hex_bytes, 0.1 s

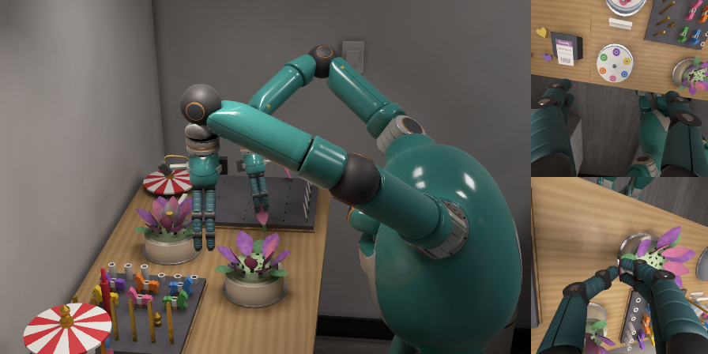R -29 974 1774, 14 94 -31, 10 -32 -94, 0, tips 0 -9 145, 12 9 147, -12 9 147. L -120 707 1228, 0 100 -1, 2 1 100, 126, tips 0 75 145, 12 -74 147, -12 -74 147. Base. Camera 1148, -1 45 89, 100 2 0

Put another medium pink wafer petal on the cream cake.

7CA91887D7C27C88E7FF2800800800800800800800800800800800800800800800000800800800800800800800800800800800800
